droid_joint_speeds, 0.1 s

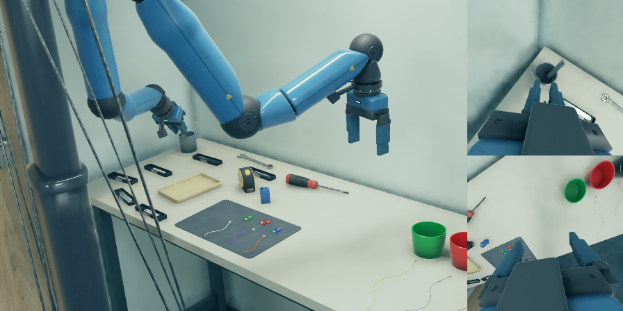R joints 12 21 94 0 -115 -12, 541 -309 1061, 0 0 -100, 0 -100 0, 94. L joints 46 -3 85 7 -40 -10, 425 545 896, 52 42 -74, 63 -77 0, 21. Torso joints 845. Base. Camera -414 -1485 1654, 42 83 -37, 87 -48 -9

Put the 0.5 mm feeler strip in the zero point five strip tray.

[0.00, 0.00, 0.00, 0.00, 0.00, 0.00, 0.00, 0.01, 0.03, -0.09, 0.02, 0.05, -0.03, 0.78, 0.000, 0.000, 0.000, 0.00]
